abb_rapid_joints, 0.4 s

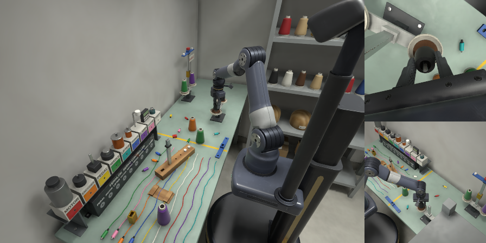R joints 49 39 77 0 63 -94, 387 -373 151, 0 0 -100, -71 70 -1, 39. Torso joints 437. Base. Camera 125 785 830, 34 -75 -57, -92 -40 -2
MoveAbsJ [48.8,39.5,77.4,0.0,62.8,-94.0], vmax, fine, tool0;
g_MoveTo 38.9;
Set_torso [437.4];
Set_base [0.0,0.0,0.0];

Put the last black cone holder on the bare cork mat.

MoveAbsJ [48.7,40.4,77.9,0.0,61.4,-94.0], vmax, fine, tool0;
g_MoveTo 28.9;
